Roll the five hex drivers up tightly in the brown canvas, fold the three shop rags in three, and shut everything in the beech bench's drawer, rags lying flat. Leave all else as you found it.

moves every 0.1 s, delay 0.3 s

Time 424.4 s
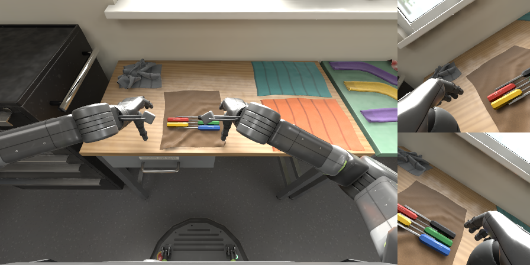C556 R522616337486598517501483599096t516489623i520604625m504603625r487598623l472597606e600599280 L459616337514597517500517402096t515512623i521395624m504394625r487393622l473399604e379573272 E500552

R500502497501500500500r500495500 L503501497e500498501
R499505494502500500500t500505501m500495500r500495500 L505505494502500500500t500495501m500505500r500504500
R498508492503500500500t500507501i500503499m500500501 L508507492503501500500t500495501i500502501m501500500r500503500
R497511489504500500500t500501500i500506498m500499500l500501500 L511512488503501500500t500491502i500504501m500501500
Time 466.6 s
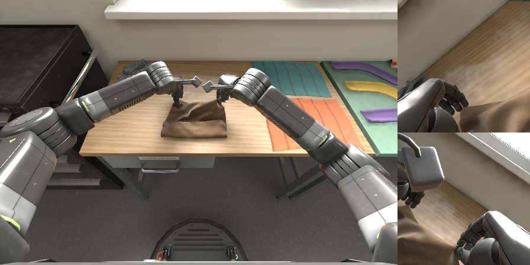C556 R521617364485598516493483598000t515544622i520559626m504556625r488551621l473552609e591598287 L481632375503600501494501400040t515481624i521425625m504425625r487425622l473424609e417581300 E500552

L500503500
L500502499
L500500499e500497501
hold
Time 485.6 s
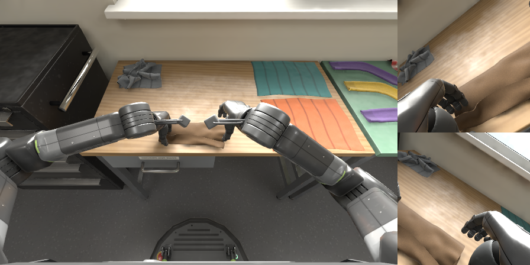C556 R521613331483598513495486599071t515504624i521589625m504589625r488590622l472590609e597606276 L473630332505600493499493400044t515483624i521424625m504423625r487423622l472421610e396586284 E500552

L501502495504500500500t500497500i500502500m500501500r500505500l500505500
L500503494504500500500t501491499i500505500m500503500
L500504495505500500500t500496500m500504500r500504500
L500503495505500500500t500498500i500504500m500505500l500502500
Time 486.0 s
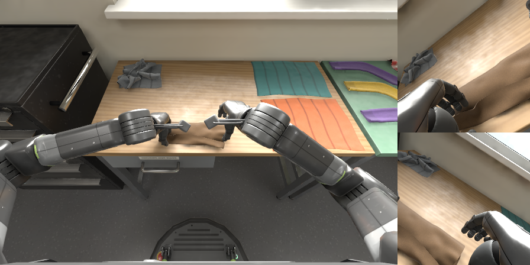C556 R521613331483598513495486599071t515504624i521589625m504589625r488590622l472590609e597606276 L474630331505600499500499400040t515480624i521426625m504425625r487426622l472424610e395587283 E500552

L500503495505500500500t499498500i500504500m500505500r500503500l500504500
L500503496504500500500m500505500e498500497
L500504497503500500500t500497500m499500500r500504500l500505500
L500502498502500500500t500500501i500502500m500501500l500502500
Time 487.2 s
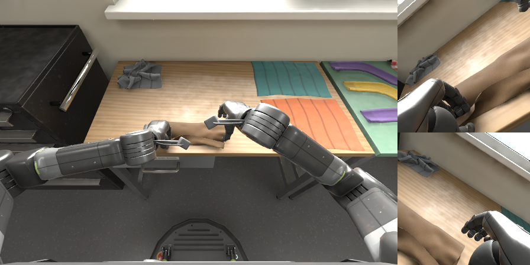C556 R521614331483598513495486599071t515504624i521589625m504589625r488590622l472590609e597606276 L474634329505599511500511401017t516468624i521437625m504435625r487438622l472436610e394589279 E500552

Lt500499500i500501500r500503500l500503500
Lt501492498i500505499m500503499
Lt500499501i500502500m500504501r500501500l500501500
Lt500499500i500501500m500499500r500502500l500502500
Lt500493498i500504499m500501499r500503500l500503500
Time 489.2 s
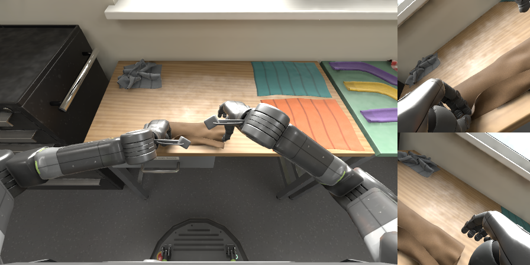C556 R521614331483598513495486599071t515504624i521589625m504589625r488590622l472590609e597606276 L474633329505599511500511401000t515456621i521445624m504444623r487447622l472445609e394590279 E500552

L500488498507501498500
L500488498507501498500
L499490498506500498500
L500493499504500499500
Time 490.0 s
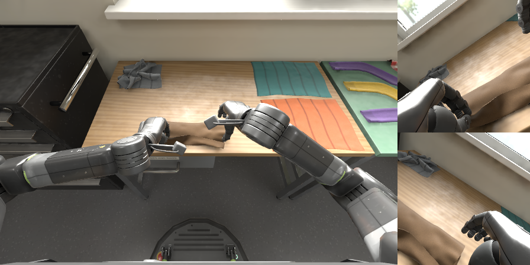C556 R521614331483598513495486599071t515504624i521589625m504589625r488590622l472590609e597606276 L474626329510596525500525403000t515456621i521445624m504444623r487447622l472445609e391589276 E500552

L500498496505500499500
L500499493509500499500
L499499490512500499500t502489496
L499500488514501499500
L500501488514501499500i499509497e495507486
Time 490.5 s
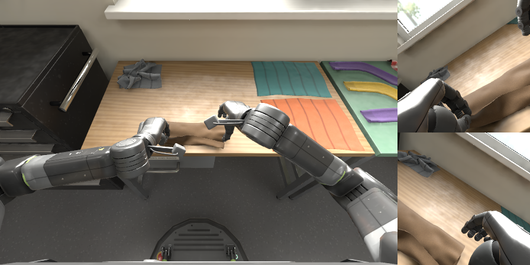C556 R521614331483598513495486599071t515504624i521589625m504589625r488590622l472590609e597606275 L474626328511595529500529404000t515456621i521445624m504444623r487447622l472445609e390590275 E500552

L500504489514501499500m500502500r500501500l500501500
L500506490514500499500i499510497
L500507490514500499500t502489495m501503499
L500506491513501499500t502488495i499511496r500501500
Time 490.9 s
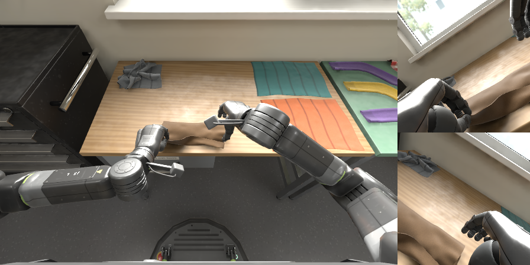C556 R521613331483598513495486599071t515504624i521589625m504589625r488590622l472590609e597606276 L473626325512588546500546411000t515455622i521444625m504444623r487447622l472445609e388594269 E500552

L500505493510501499500l501501500
L500503495506500500500
L501501498503500500500
hold
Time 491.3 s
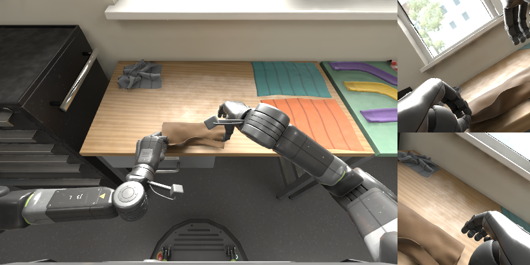C556 R521614331483598513495486599071t515504624i521589625m504589625r488590622l472590609e597606276 L473628321514576564500564423000t515455622i521445625m505445624r487448622l472446609e388598262 E500552

hold
hold
hold
hold
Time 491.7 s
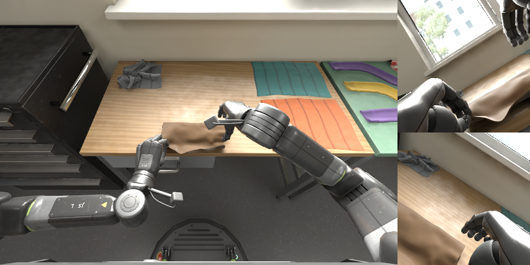C556 R521614331483598513495486599071t515504624i521589625m504589625r488590622l472590609e597606276 L473629320515573567500567426000t515455622i521445625m505445624r487448622l473447609e388599261 E500552

L500499501
hold
hold
hold
R500502497501500500500
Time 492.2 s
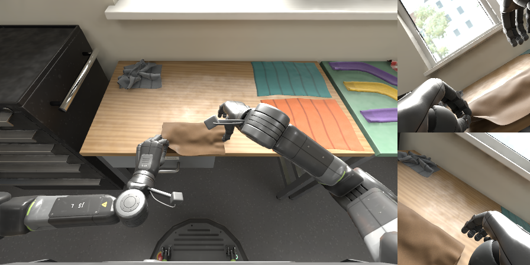C556 R521614331483598513495486599071t515504624i521589625m504589625r488590622l472590609e597606276 L473629320515573566500567426000t515455622i521445625m505445624r487448622l473447609e388599261 E500552

R500504495502501500500
R499509491503501500500
R498513487505501500500
R497516484506502500500
R497516484506502500500
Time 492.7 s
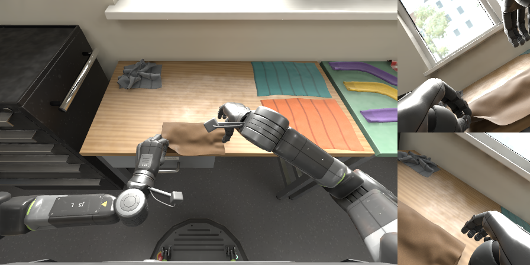C556 R521615330483597515496484599071t515504624i521589625m504589625r488590622l472590609e597607273 L473629321515573566500567426000t515455622i521445625m505445624r487448622l473447609e388599261 E500552

R497517484506501500500
R497517484506501500500
R497517484506502500500
R498516486506502500500e503507481
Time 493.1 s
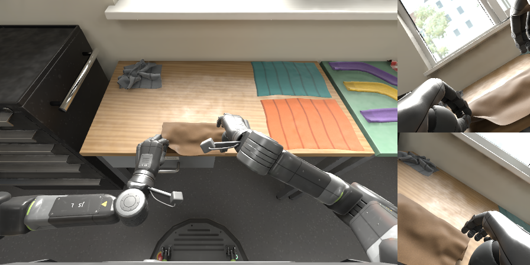C556 R520621325484596522498477597071t515504624i521589625m504589625r488590622l472590609e598611267 L473629321515573566500567426000t515455622i521445625m505445624r487448622l473447609e388599261 E500552

R499516489505501500500e504504485
R499515493
R499514496501500500500
R500512498
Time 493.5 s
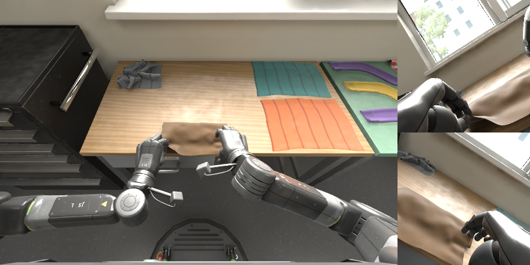C556 R519628319485594531500468595071t515504624i521589625m504589625r488590622l472590609e599615258 L473629321515573567500567426000t515455622i521445625m505445624r487448622l473447609e388599261 E500552

R500511500
R500509500
R500507500
R501505500
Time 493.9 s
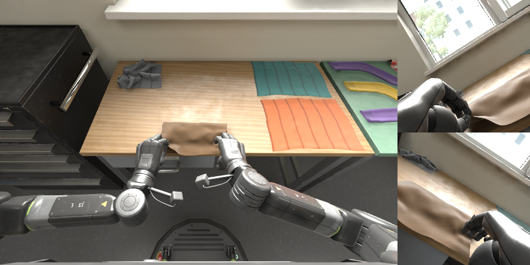C556 R518634316485593534500466594071t515504624i521589625m504589625r488590622l472590609e600616254 L473629321515573567500567426000t515455622i521445625m505445624r487448622l473447609e388599261 E500552

R501503501
hold
R500500500
hold
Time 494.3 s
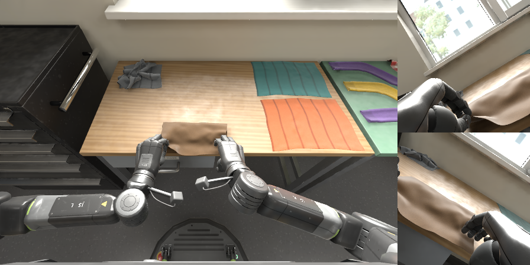C556 R518638316485593534500466594071t515504624i521589625m504589625r488590622l472590609e600616253 L473629321515573567500567426000t515455622i521445625m505445624r487448622l473447609e388599261 E500552

hold
R500500500
R500501500
hold
R500501500
R500501501
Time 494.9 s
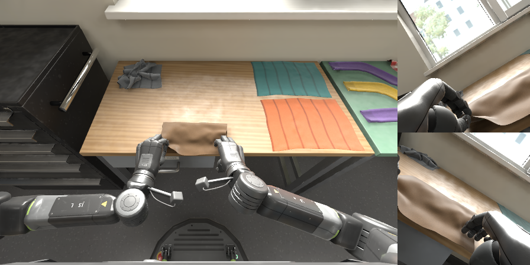C556 R518638316485593534500466594071t515504624i521589625m504589625r488590622l472590609e600616253 L473629321515573567500567426000t515455622i521445625m505445624r487448622l473447609e388599261 E500552

hold
hold
R500500500
hold
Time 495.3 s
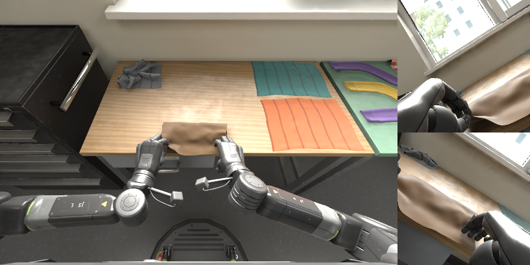C556 R518639317485593534500466594071t515504624i521589625m504589625r488590622l472590609e600616252 L473629321515573567500567426000t515455622i521445625m505445624r487448622l473447609e388599261 E500552

R500500499
R500501497
R500501495
R500501493
R500501493
R500501495
R500501497m500497501
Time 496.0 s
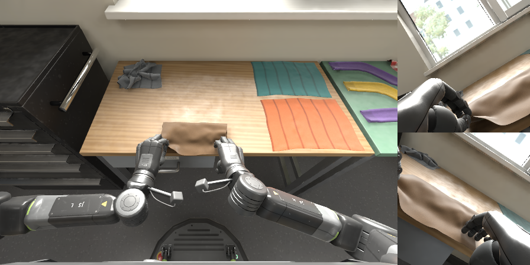C556 R518639315485593534500466594071t515504624i521589625m504591625r488590622l472590609e600617251 L473629321515573567500567426000t515455622i521445625m505445624r487448622l473447609e388599261 E500552

hold
R501501499m500495500
hold
Rm500494500
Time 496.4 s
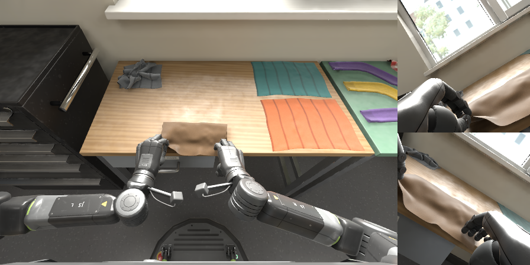C556 R518639313485593534500465594072t515504624i521589625m504592626r488590622l472590609e600617250 L473629321515573567500567426000t515455622i521445625m505445624r487448622l473447609e388599261 E500552

Rt500502500i500499500m500496500r500499500l500501500
R500502501503500500500t500503500m500499500r500495500l500497500
R500503501506500500500t500508500i500496500m500498500r500495500
R500504501509500500500t500502500i500497500m500496500r500498500l500499500
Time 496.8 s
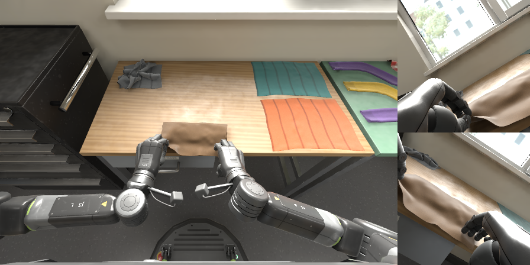C556 R518639313485593534500465594071t515504624i521589625m504591625r488590622l472590609e601617250 L473629321515573567500567426000t515455622i521445625m505445624r487448622l473447609e388599261 E500552

R500504502510500500500t500504500m500498500r500497500l500498500
R500503502510500500500t500501500i500499500r500499500l500499500
R501503503509500500500t500502500i500496500m500495500r500498500l500498500
R501502503509500501500t500502500r500498500l500499500
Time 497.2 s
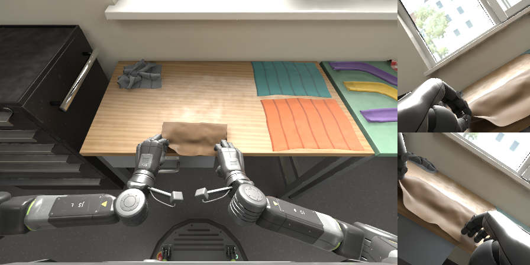C556 R518640314485590542500458591064t515509624i521586625m504590625r488586622l472587609e601617248 L473629321515573567500567426000t515455622i521445625m505445624r487448622l473447609e388599261 E500552

R500502502510500501500t500503500i500496500m500495500r500496500l500497500
R500502502510500500500t500503500i500497500m500495500e500500496
R500502502510500500500t500504500i500496500m500495500r500496500l500497500
R500501503510500500500m500495500l500498500
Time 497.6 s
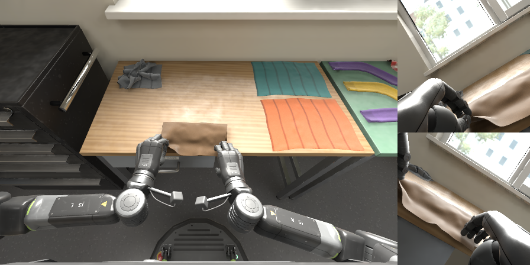C556 R518641315484582556501444583058t515511624i521582625m504585625r488583622l473584609e601618243 L473629321515573567500567426000t515455622i521445625m505445624r487448622l473447609e388599261 E500552

R500502503510500500500i500499500m500499500r500496500l500496500
R500501503510500500500t500508499i500496499m500498499r500495500l500495500
R500501502509500500500t500503500i500496500m500496500r500497500l500497500
R500501502509500500500t500503500i500496500m500495500r500498500l500498500
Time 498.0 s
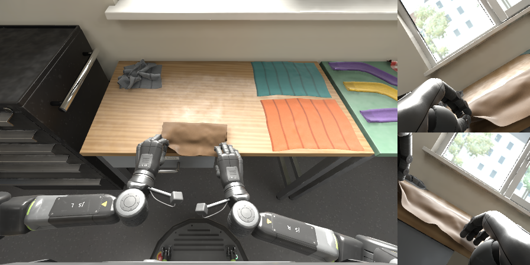C556 R518641316485572567500432573049t515515624i521578625m504580625r488579622l472581609e601618241 L473629321515573567500567426000t515455622i521445625m505445624r487448622l473447609e388599262 E500552

R501501502510500500500t500502500i500497500r500497500l500497500
R501501502510500500500i500497500m500495500
R500501503510500500500t500503500i500499500m500499500r500496500l500496500
R500500503510500500500t501509499i500496500m500498500r500496500l500496500
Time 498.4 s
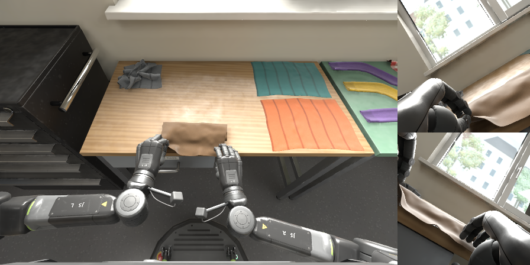C556 R518641318485562577500422563040t515520624i521574625m504576625r488575622l472576609e600619241 L473629321515573567500567426000t515455622i521445625m505445624r487448622l473447609e388599262 E500552

R500500502509500500500t500502500i500497500m500497500
R500499501506500500500t500502500i500496500m500495500r500497500l500497500
R500497500t499502501i500496500m500495500r500496500l500497500
R501496500i500496500m500495500r500496500l500497500
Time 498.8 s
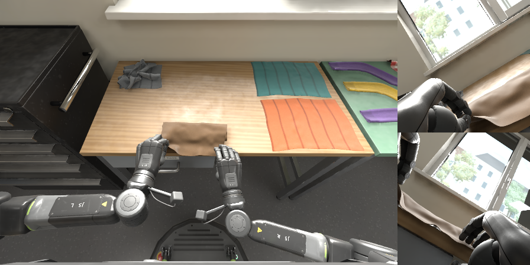C556 R518641319485550585500414551031t516526624i521570625m504573625r488570622l472571609e598620241 L473629321515573567500567426000t515455622i521445625m505445624r487448622l473447609e388599262 E500552

R501496499t500503500i500496500m500495500r500496500l500496500
R501497499t500504500i500496500m500495500r500496500l500496500
R500497499t500502499i501500500m499500500r500496500l500496500
R500497499t501509498i500497499m500499499r500496500l500496500e501499503
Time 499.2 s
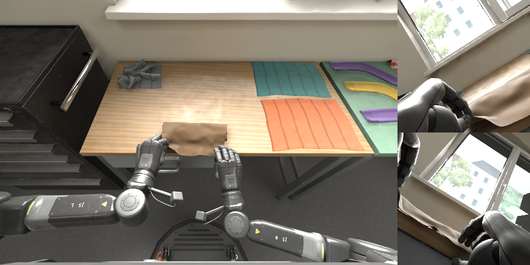C556 R518640319485547587500412548024t515528625i521566625m504568625r488566622l472568609e598620241 L473629321515573567500567426000t515455622i521445625m505445624r487448622l473447609e388599261 E500552

R500497499t500503500i500497500m500496500r500497500l501496500
R501497500t500502501r500496500l501496500
R500497499t499501501i500497501m500496501r500496500l500496500
R500497499t500503500i500496500m500495500r500495500l500495500
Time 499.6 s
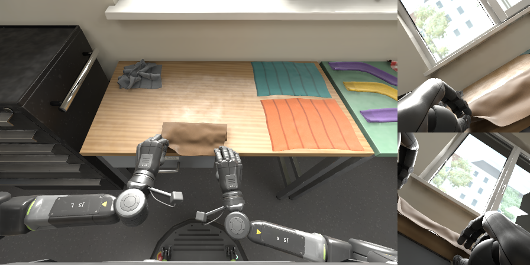C556 R518639318485547587500412548014t516534623i521562625m504564625r488560622l472562609e599620241 L473629321515573567500567426000t515455622i521445625m505445624r487448622l473447609e388599262 E500552

R500497499t500505500i500495500m500495500r500495500l500495500
Ri500495500m500494500r500495500l500495500
R500499500t500504500i500495500m500495500r500495500l500494500
Rt500505500i500494500m500494500r500495500l500495500
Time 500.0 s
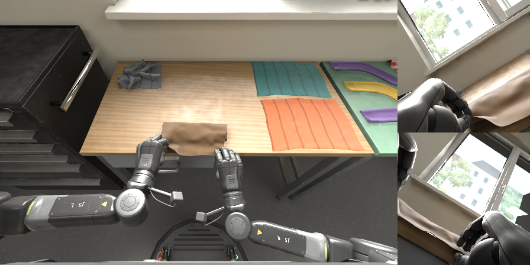C556 R518638318485547587500412548008t515536624i521559626m504559626r488556622l472558609e599620241 L473629321515573567500567426000t515455622i521445625m505445624r487448622l473447609e388599261 E500552

Rt500505500i500494499m500494499r500495499
Rt500507499i500492498m500494499
Rt500508499i500496499
Rt500510497i499493498m500496498
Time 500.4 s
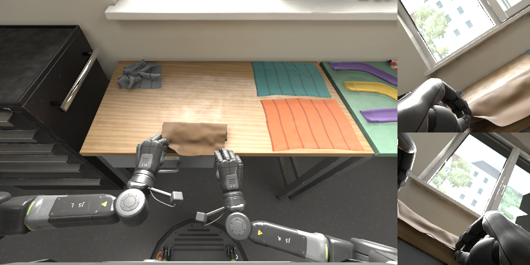C556 R518637317485547587500412547000t515539625i521554626m504553626r487551622l472551610e599620241 L473629321515573567500567426000t515455622i521445625m505445624r487448622l473447609e388599262 E500552

Rt501519493i498488495m501493496r500499500
Rt502526489i498483493m501491495
hold
R501500501497500500500
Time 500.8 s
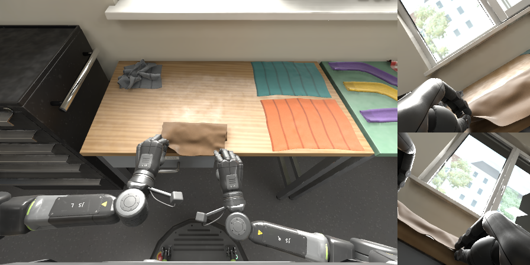C556 R518637317485547587500412547000t515541626i521553626m504551627r487548622l472549609e599620241 L473629321515573567500567426000t515455622i521445625m505445624r487448622l473447609e388599262 E500552

R501497502494500500500
R501493504491500500500i496487494
R500490504490500500500
R500488504489500500500t504521491
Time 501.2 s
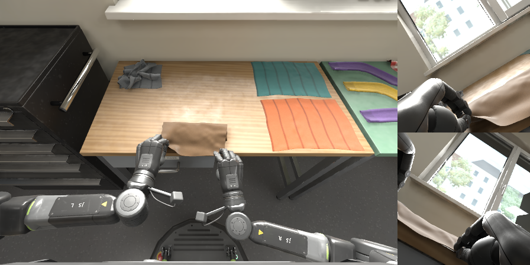C556 R518636318485550585500414551000t514544625i523550626m503551626r487547622l472549609e600619241 L473629321515573567500567426000t515455622i521445625m505445624r487448622l473447609e388599262 E500552

R500489504489500500500t505521491i501486494
R501491503492500501500
R501494502495500500500
Ri496487495
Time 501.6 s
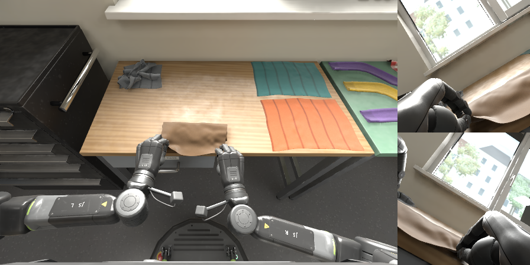C556 R518633319485561578500422562000t512544624i519551626m503551626r487547622l472549609e601619241 L473629321515573567500567426000t515455622i521445625m505445624r487448622l473447609e388599261 E500552

R500499501499500500500
Rt503521491
Rt503521491
R500499500
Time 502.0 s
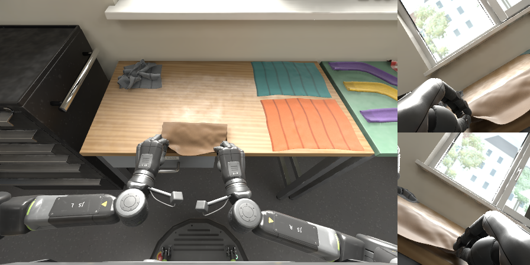C556 R518632319485566573500426567000t515545624i524550626m503550626r487547622l472549609e601618242 L473629321515573567500567426000t515455622i521445625m505445624r487448622l473447609e388599261 E500552

hold
R501493502497501500500 L499495501498500500500
R502486504493501499500 L498489502495500500500
R502481505491501499500 L498485503493500500500
R501481506491500499500e498498516 L499484505493500500500e498490511
R501481507491500500500e497497519 L500482508493500500500e499489514
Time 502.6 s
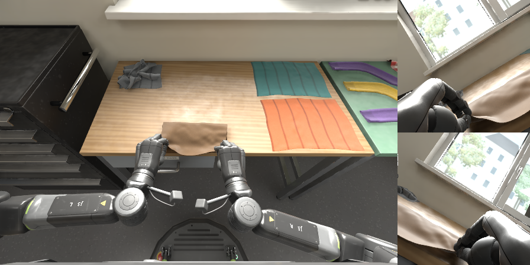C556 R518630319485568571501428569000t514545624i523550626m503550626r487547622l472549609e601618243 L473628321514575565500566425000t515455622i521445625m505445624r487448622l473447609e388599262 E500552

R501481509491500500500e495497520 L501481509492500500500e500488514
R501480511490500500500e493497522 L500481511491500500500
R501479513490500500500e491496526 L500481513491500500500
R500480514490500500500 L500481515491500501500
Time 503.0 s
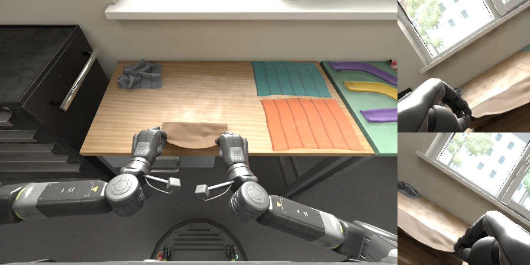C556 R519622321486578562501438578000t514545624i523550626m503550626r487547622l472549609e600617249 L473621323515581557500558418000t515455622i521445625m505445624r487448622l473447609e387594265 E500552

R501481517489500500500 L500482517490500501500
R501482519489500500500 L500483519490500500500
R501483520489500500500 L500484520491500500500
R500485521489500500500 L501485521491500500500
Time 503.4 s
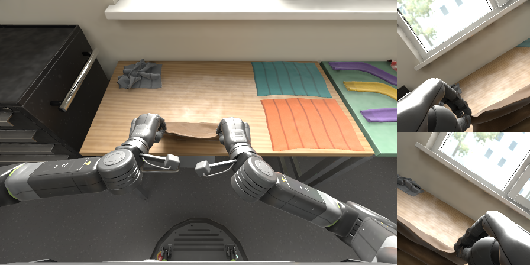C556 R519614327486586550500450587000t514545624i523550626m503550626r487547622l472549609e597616259 L473614328514588545500546411000t515455622i521445625m505445624r487448622l473447609e387589272 E500552

R501486522490500500500 L501487522491500500500
R501489523490500500500 L500490522491500500500e505485514
R501491523491500500500 L500491521491500500500e505486514
R501493521491500500500 L500493520492500500500e506489512
